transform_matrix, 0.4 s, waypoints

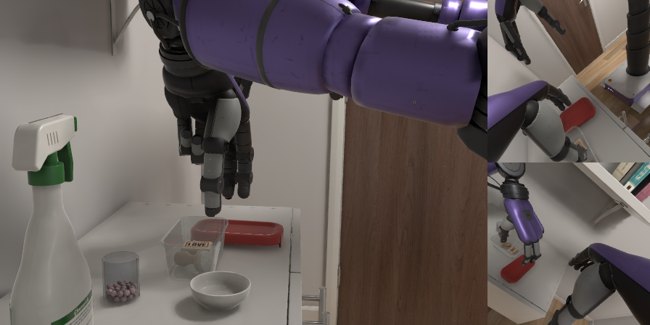R 660 63 280, 0 0 -100, 100 0 0, 168, tips 26 -18 216, 37 182 218, 7 183 219, -22 184 213, -49 181 180. L 763 324 107, -2 7 -100, 11 99 6, 132, tips 26 -6 218, 42 -164 220, 11 -163 219, -18 -70 116, -37 -68 105. Camera 641 1179 312, 10 -98 -17, -99 -11 1
right matrix: 0.000 1.000 -0.002 0.660 1.000 0.000 -0.001 0.063 -0.001 -0.002 -1.000 0.280; gripper: 0.168; thumb: 0.026 -0.018 0.216; index: 0.037 0.182 0.218; middle: 0.007 0.183 0.219; ring: -0.022 0.184 0.213; little: -0.049 0.181 0.180
left matrix: -0.994 0.112 -0.018 0.763 0.111 0.992 0.066 0.324 0.025 0.064 -0.998 0.107; gripper: 0.132; thumb: 0.026 -0.006 0.218; index: 0.042 -0.164 0.220; middle: 0.011 -0.163 0.219; ring: -0.018 -0.070 0.116; little: -0.037 -0.068 0.105

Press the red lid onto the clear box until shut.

right matrix: 0.001 1.000 0.001 0.660 1.000 -0.001 0.000 0.063 0.000 0.001 -1.000 0.280
left matrix: -0.997 0.078 -0.004 0.729 0.078 0.997 0.001 0.265 0.004 0.001 -1.000 0.077; gripper: 0.112; thumb: 0.026 -0.015 0.218; index: 0.041 -0.152 0.220; middle: 0.011 -0.152 0.219; ring: -0.018 -0.070 0.115; little: -0.037 -0.068 0.104
